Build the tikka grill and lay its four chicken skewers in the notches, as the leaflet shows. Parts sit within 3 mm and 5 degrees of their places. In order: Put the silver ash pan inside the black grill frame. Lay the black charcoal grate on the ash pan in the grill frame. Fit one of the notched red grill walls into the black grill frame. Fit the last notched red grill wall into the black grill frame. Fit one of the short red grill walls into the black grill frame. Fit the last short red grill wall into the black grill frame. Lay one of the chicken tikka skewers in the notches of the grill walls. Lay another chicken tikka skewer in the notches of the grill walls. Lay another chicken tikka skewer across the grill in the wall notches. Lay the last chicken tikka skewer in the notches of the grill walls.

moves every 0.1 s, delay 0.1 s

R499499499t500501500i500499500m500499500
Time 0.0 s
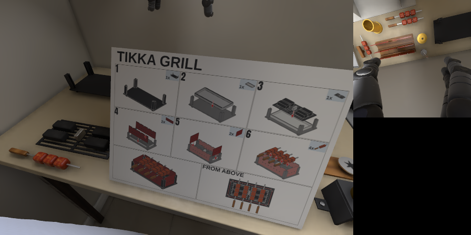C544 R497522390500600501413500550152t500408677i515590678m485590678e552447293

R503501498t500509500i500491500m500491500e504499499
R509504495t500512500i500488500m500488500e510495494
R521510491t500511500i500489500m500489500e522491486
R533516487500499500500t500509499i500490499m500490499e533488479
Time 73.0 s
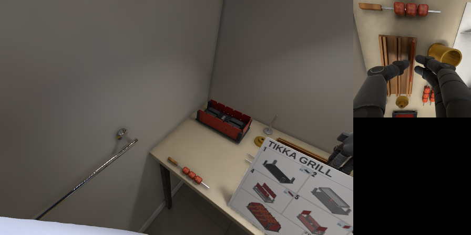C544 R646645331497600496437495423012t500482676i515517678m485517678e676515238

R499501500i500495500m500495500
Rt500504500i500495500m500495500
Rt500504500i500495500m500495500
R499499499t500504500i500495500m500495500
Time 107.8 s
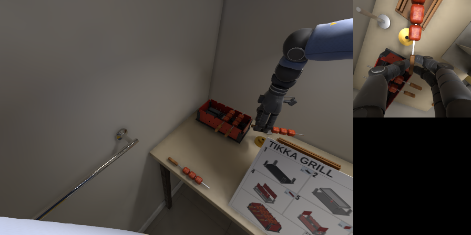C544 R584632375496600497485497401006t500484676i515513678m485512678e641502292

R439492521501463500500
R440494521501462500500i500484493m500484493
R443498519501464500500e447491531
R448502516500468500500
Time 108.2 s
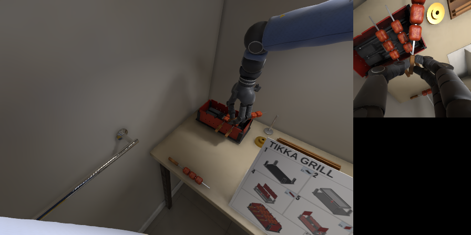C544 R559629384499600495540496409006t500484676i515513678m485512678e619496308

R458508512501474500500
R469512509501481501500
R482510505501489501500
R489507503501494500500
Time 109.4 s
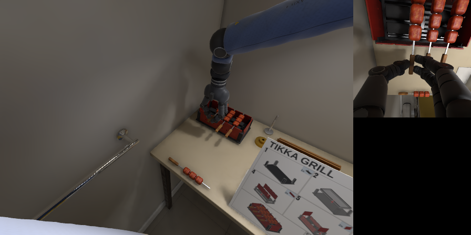C544 R538635391501600496577497436006t500484676i515513678m485512678e599496319

R498510499502499498500
R499509499
R499508499501499499500
R499507499t500515494i500488495m500488496
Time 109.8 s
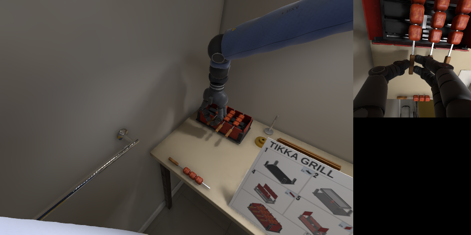C544 R538640391503600498578497437006t500484676i515513678m485512678e599498320

R499505499t500505498i500496498m500496498
R499504499t500499500i500501500m500501500
Rt500498500i500502500m500502500
Rt500497500i500503500m500503500
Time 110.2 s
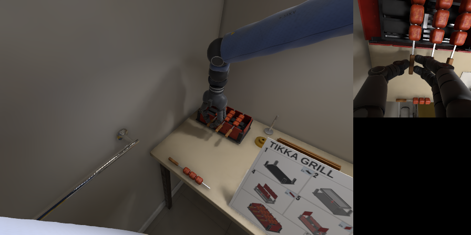C544 R538642391503600498578497438009t500483676i515515678m485514678e598500321

Rt500497500i500504500m500504500
hold
Rt500499500i500503500m500504500
Rm500503500
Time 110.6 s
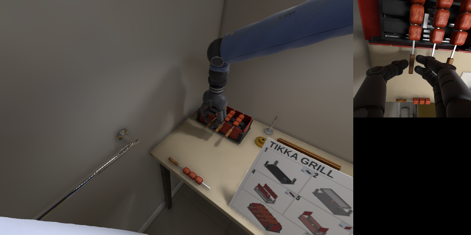C544 R538642391503600498578497438016t500479676i515518678m485517678e598500321

R499492500
R497485498500501500500t500499500i500501500
R490483491500508500500
R481486484500516500500e500498499
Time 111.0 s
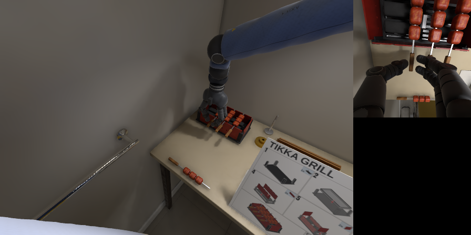C544 R537638390503600498577497436018t500479676i515520678m485520678e599498320

R471492474499526500500e500504502
R463498466499534499500t500498500i500502500m500502500
R462504463500537499500
R462507463500537500500i500501500
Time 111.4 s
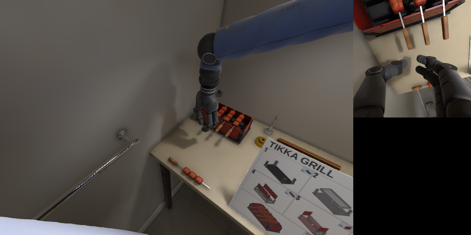C544 R524636378502600497543497410021t500478676i515521678m485521678e600499320

R463509463499537500500
R463510463499538500500e495523511
R463511464499538500500
R464512464499537500500
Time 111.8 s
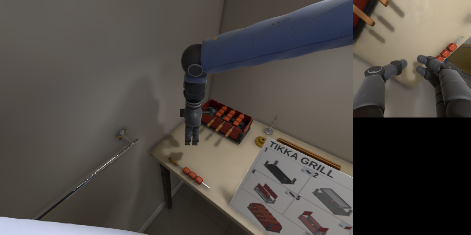C544 R509640362500600497489497401022t500477676i515522678m485522678e599508324

R466512467500534500500
R472511473500528500500
R479509479499521500500
R486506486499514500500e493509505
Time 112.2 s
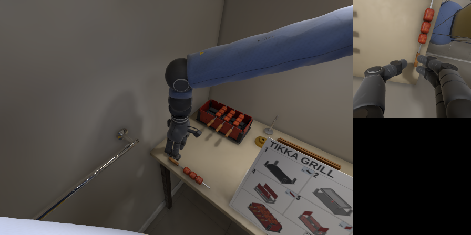C544 R496646349498600498445497416023t500477676i515522678m485522678e596519329

R492504492500508500500
R496501497
hold
R500499499
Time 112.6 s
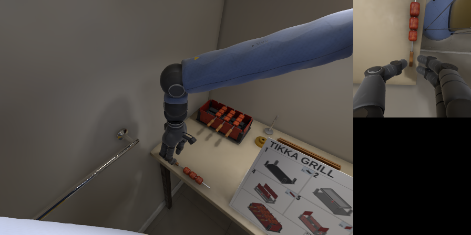C544 R493647346498600498437497423023t500477676i515522678m485522678e593521331

hold
hold
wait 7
R499505500
R498511501
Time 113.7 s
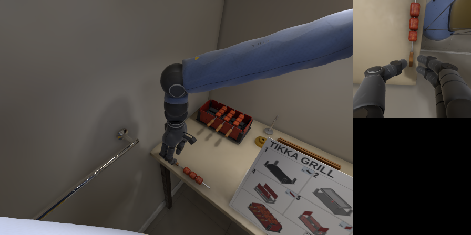C544 R493647346498600497437496422023t500477676i515522678m485522678e593521331

R497517502
R497520502500501500500
R498520501
R498517500
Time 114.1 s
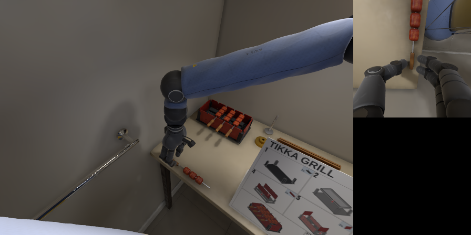C544 R493654347498600497437496423023t500477676i515522678m485522678e592526333

R498512499
R499507499t500504500i500495500m500495500
R500503499t500505500
R499502499i500494500m500494500
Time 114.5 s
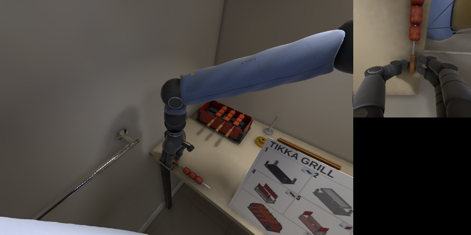C544 R492660347498600497436496423021t500477676i515521678m485521678e591531334

Rt500505500i500494500m500494500
Ri500494500m500494500
Rt500504501i500494500m500494500
Rt500501500i500498499m500499499
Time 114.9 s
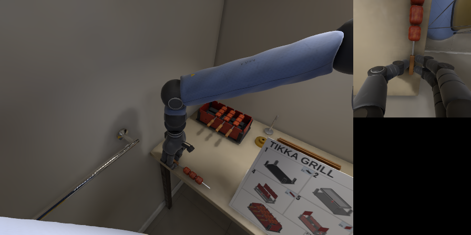C544 R492661347498600498436497423010t500482677i515515679m485514679e591531334

Rt500508497i500493497m500494497
Rt500516492i500487494m500488494
Rt500521489i500483492m500484492
Rt500520490m500484493
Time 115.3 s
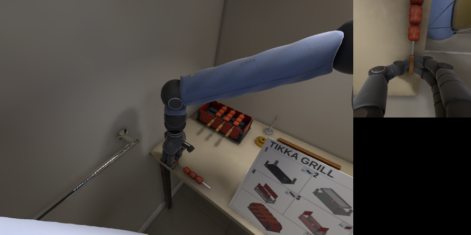C544 R492661347498600498436497423007t500483676i515513678m485513678e591531334

R499499500i500483493
R500493500
R501486501500498500500
R506477508500493500500
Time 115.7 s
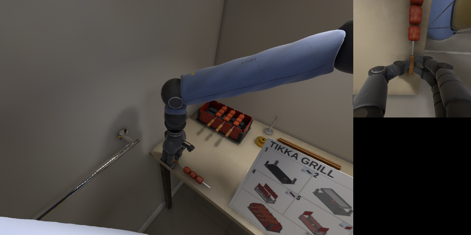C544 R493659347498600497437496423006t500484676i515513678m485513678e592531334

R512469517500487499500e507470491
R518464526499479499500e507464489
R523463533499474499500e508464487
R526466537500471500500e505467487
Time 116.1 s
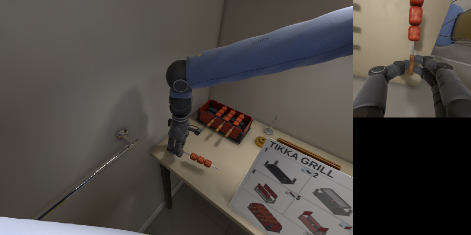C544 R499646356499600497457496410006t500484676i515513678m485513678e594519330

R527469538500468500500e502469488
R528473540500465499500e496470490
R529478542500463499500e493472491
R527484543501462499500e490477494
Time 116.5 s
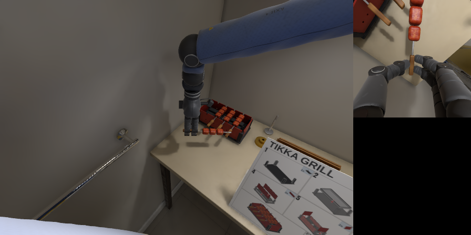C544 R510635371501600496498496400006t500484676i515513678m485513678e595505325

R526491541501462499500e488483497
R524498538501464499500e487489500
R520503532501469500500e487495502
R515507526501475500500
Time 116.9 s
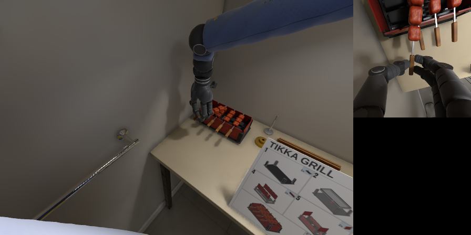C544 R523631391504600497556496417006t500484676i515513678m485513678e591497323

R512509520501481499500
R508508512501487499500
R504505507502492500500
hold
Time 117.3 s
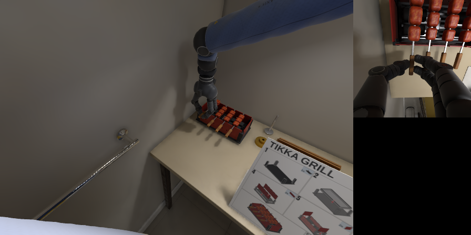C544 R528635399504600499576496435006t500484676i515513678m485513678e586497324

R500499500501499500500
R499499499
hold
hold
hold
